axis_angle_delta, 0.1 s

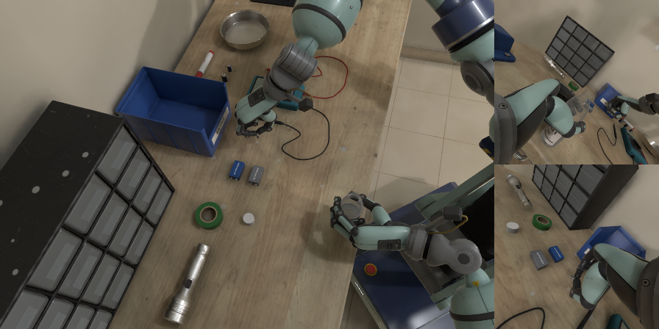R 522 -408 49, 1 0 -100, 97 -26 1, 0, tips 18 37 106, 20 52 108, 7 44 65, -10 42 58. L 440 -149 78, 0 -95 -31, -100 0 -1, 18, tips 16 -29 123, 24 -61 124, 7 -63 124, -10 -43 56. Camera 671 58 771, -11 -48 -87, -90 42 -12

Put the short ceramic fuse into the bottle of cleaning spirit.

right position: 0.0 0.0 2.4; rotation: -0.32 -0.57 0.76 5.3; thumb: 0.0 0.3 -0.2; index: 0.0 -0.3 -0.2; middle: 0.0 0.0 0.0; ring: 0.0 -0.1 0.1
left position: -0.1 -0.1 -0.4; rotation: -0.46 0.89 0.08 0.5; gripper: 0.3; thumb: 0.0 -1.9 -0.6; index: -0.1 0.6 -0.2; middle: -0.1 1.3 -0.7; ring: 0.0 0.1 0.0
